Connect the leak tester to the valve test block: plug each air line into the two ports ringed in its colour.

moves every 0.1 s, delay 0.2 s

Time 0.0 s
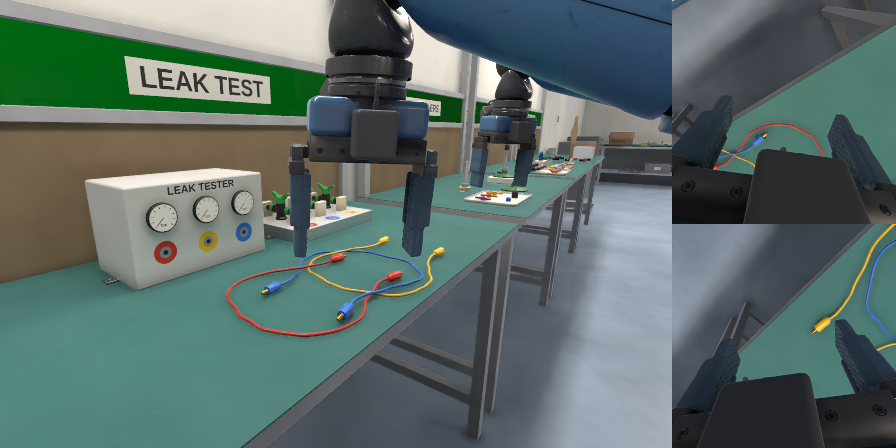C514 R581526431496600502404496472094e641484376 L505527329495600504401496487094e573492287

hold
B501500500
B503501501
R500500500 L500500500 B506501502
B510502503
B513502503
B516503504
B519503505
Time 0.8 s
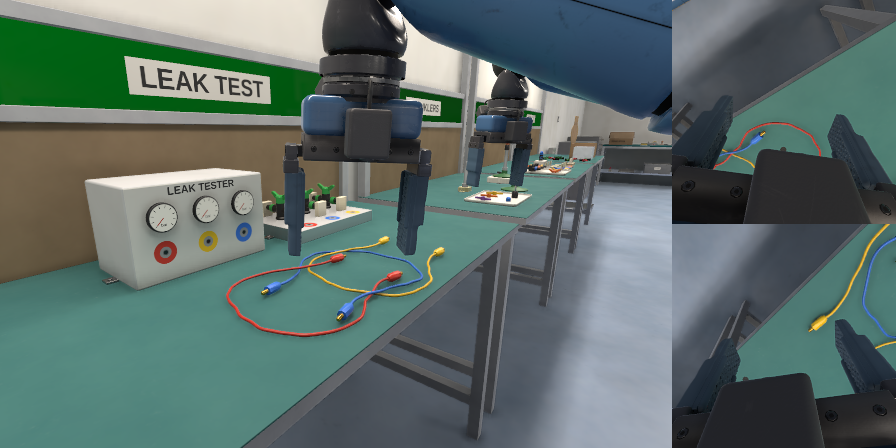C514 R578526432495600503404496471094e637484378 L502526330495600504401496486094e569492289

B521504506
B523505506
B526505507
B528505507
B530506508
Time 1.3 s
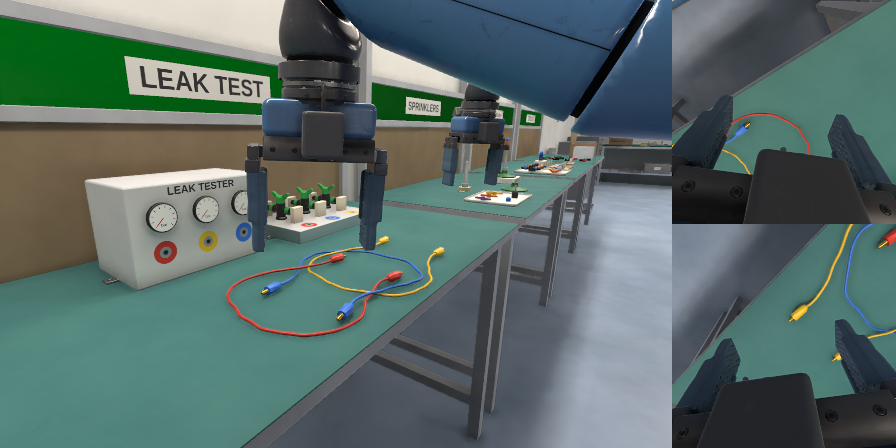C514 R566526438496600502405496469094e626484386 L492527334495600504401496484094e560492295

B532506508
B533506509
B534506509
B535507509
B536507509
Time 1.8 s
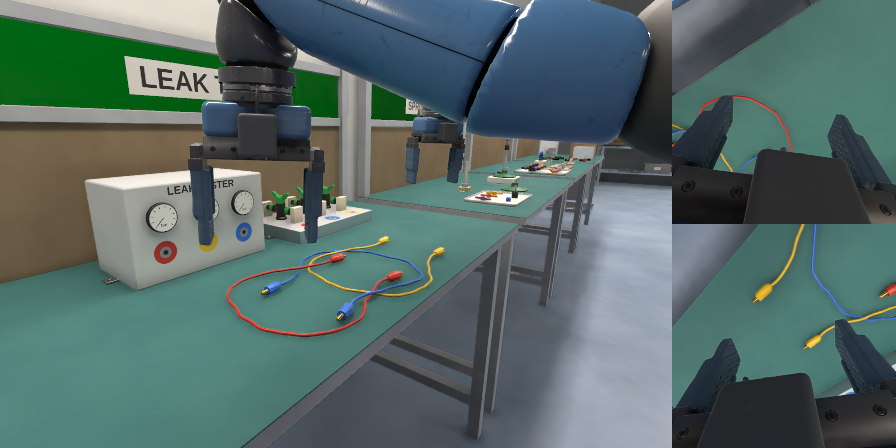C514 R547526447496600502406497466094e608484396 L477527340495600504402496481094e546492303

B536507510
B536507510
B536507510
B535507509
B534506509
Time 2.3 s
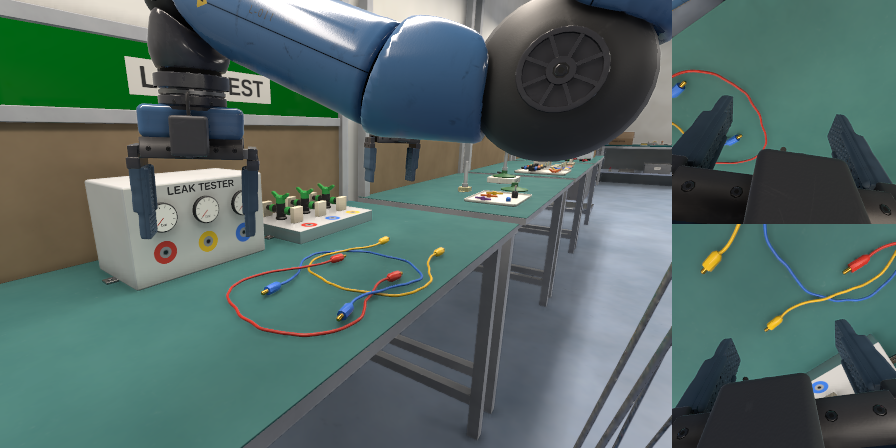C514 R525526455495600502407497463094e588484407 L459527346495600503403496477094e529492311

B533506509
B532506509
B531506508
B529505507
B527505507
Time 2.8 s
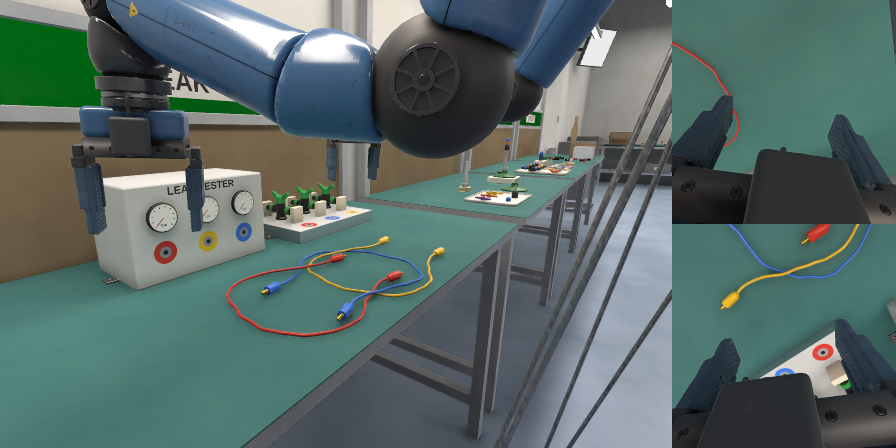C514 R505526462495600502409497459094e570484416 L443527351495600503404496474094e514492319

B524505507
B522504506
B519503505
B517503504
B514503504
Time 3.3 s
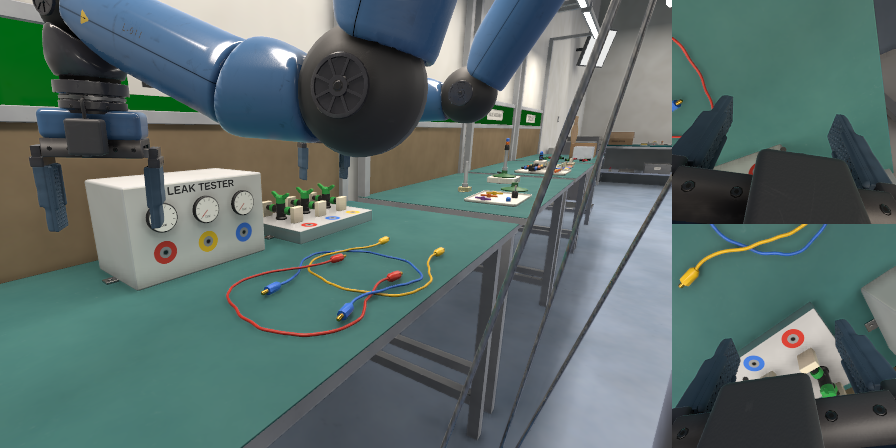C514 R490527467495600502410497457094e557484423 L430527355495600503404496471094e503492324

B511502503
B507501502
B504501501
hold
hold
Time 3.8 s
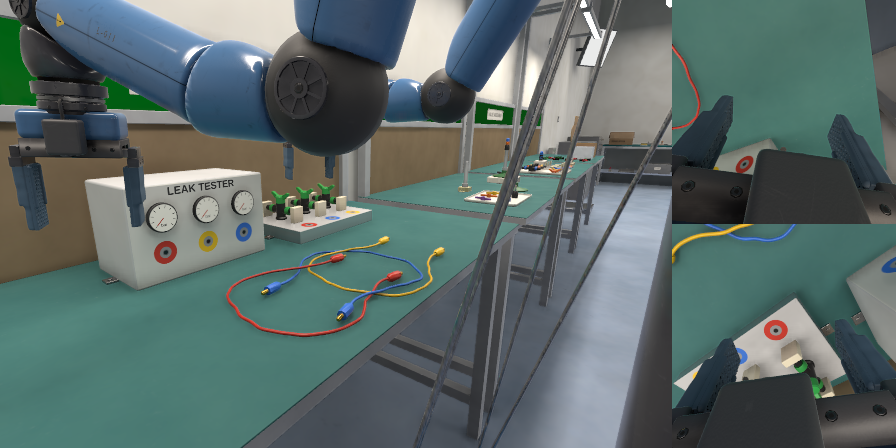C514 R483527470496600502410497456094e551484425 L424527356495600503405496470094e498492326

hold
hold
hold
R499500500503504501460 L499500500500505501460
R499499499505508503460 L500500500501510503460
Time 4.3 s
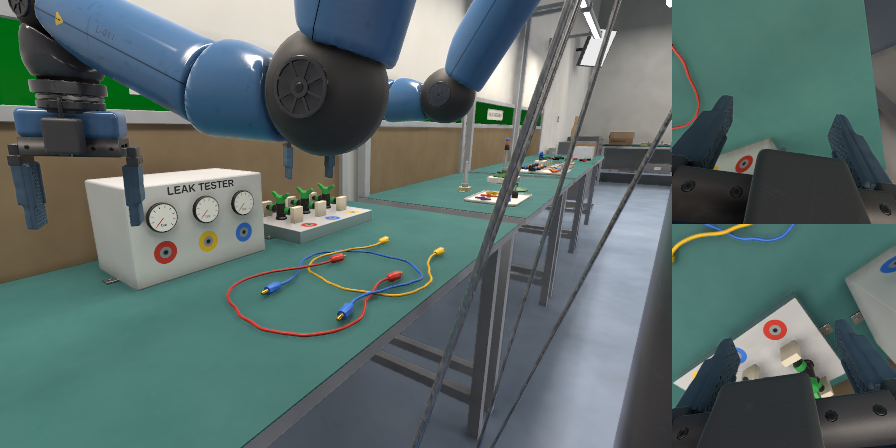C514 R483526469495600502410496456094e551484425 L424527356495600503405496470094e498492326

R500499495507512505460 L500500500501513504460
R501500490509515505500 L500499500501516504500
R500502484510516505460 L501499499501517505500
R500504480509516504469 L500501499501517505460
R501507475508516503500 L500501500500518505466
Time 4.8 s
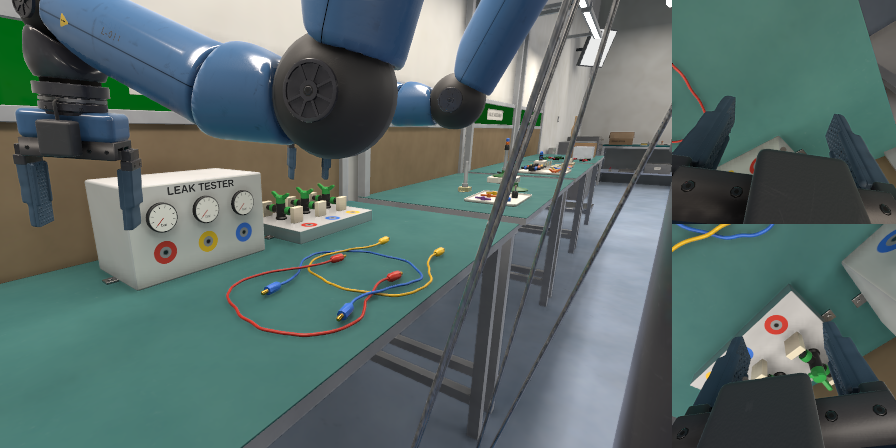C514 R483527466490598515403494475058e557488417 L424527356490599506401490493076e502493324

R502510471507517503500 L500501500499518505500
R503512467507518502500 L501501499499517505500
R504514465507518500500 L501501499500517506500
R505515464506518499500 L502501499500517506500
R506517465505518499500 L502502499499517505500
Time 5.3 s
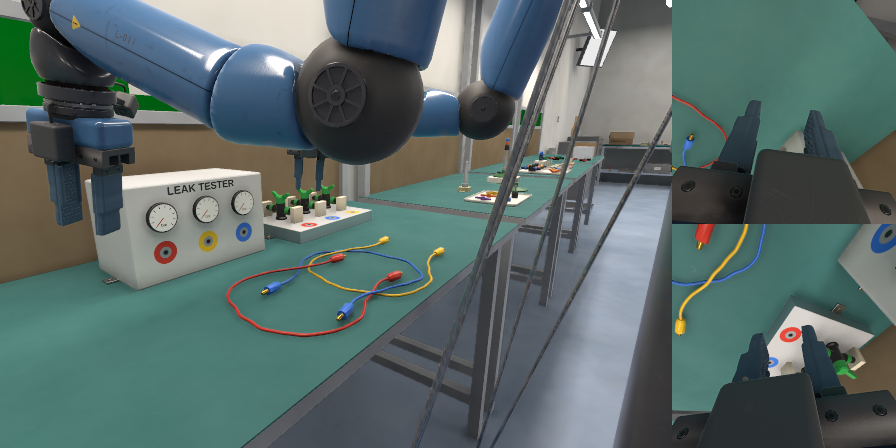C514 R484532451493594533401490506034e564492407 L424527356483598510405480526034e506494322

R507518467505518497500 L501502499498517505500
R507520470505518496500 L502502499498517506500
R507520474505517495500 L502501499498517506500
R509519478505517494500 L502502499498517506500
R510518483505517493500 L502502499498517506500
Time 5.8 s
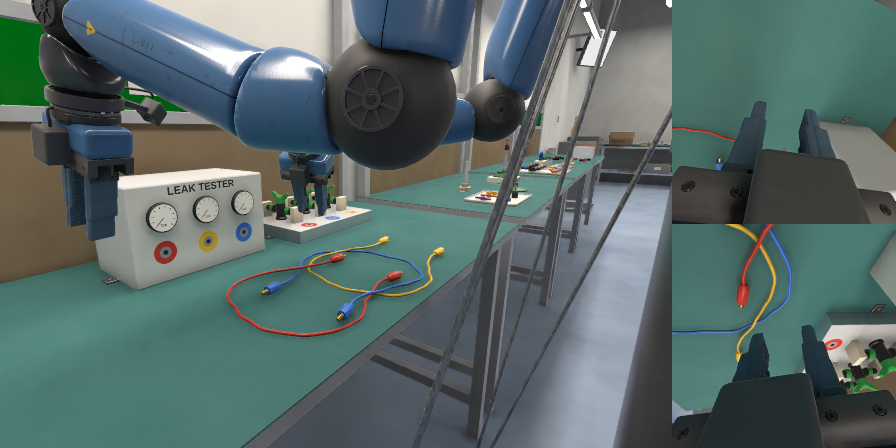C514 R488542433510590543408492538034e561491402 L425528355476596514422472556034e512495320

R509516488505516492500 L502502498497517506500
R508514493505514493500 L503502498497517506500
R507511497504511494500 L502502499497516506500
R506508500502508495500 L502502499497516506500
R505505502501506496500 L503501498497517506500
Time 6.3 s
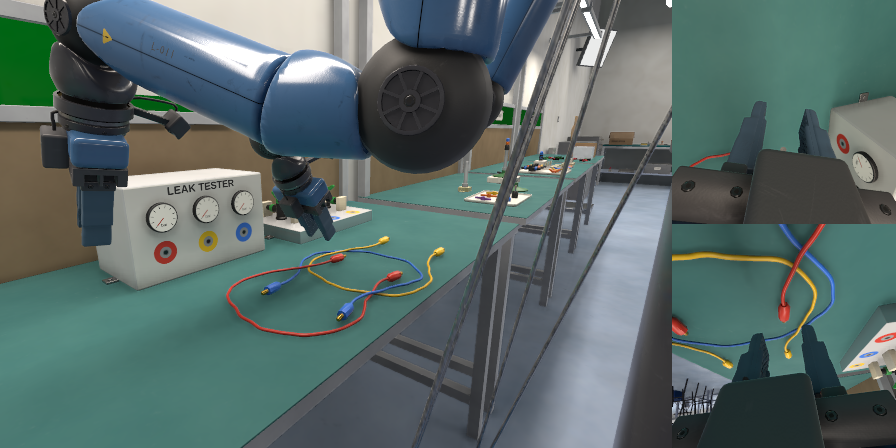C514 R493551426535582546422498563034e550487400 L427530355471594518448468579034e517495318

R502502501501503498500 L503502498496517506500
L503502498496516507500
R500500500500500500500 L503502499496516507500
L503502499496517506500
L502502499496517506500
